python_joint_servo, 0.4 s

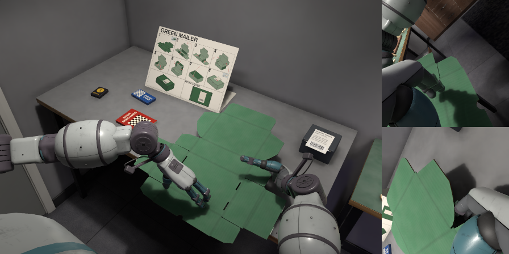R joints 45 30 -41 64 103 -49 53, 797 -108 85, -5 100 -7, 71 -1 -71, 119, tips 21 -14 152, 30 130 154, 6 130 154. L joints 39 35 -52 104 60 -58 -42, 576 18 36, 21 -2 -98, -9 100 -4, 119, tips 21 14 152, 30 -130 154, 5 -129 154. Torso joints 562. Base. Camera 51 -365 900, 62 43 -66, 58 -82 2
right.servo_j([0.793, 0.526, -0.714, 1.117, 1.796, -0.854, 0.923])
right.gripper.move(0.119)
right.move_thumb(0.021, -0.014, 0.152)
right.move_index(0.030, 0.130, 0.154)
right.move_middle(0.006, 0.130, 0.154)
left.servo_j([0.682, 0.608, -0.905, 1.815, 1.051, -1.007, -0.735])
left.gripper.move(0.119)
left.move_thumb(0.021, 0.014, 0.152)
left.move_index(0.030, -0.130, 0.154)
left.move_middle(0.005, -0.129, 0.154)
torso.move(0.562)
base.move(0.000, 0.000, 0.000)

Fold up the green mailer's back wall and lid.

right.servo_j([0.793, 0.527, -0.715, 1.119, 1.795, -0.852, 0.924])
left.servo_j([0.600, 0.611, -0.886, 1.857, 0.670, -0.715, -0.808])
left.move_middle(0.005, -0.130, 0.154)
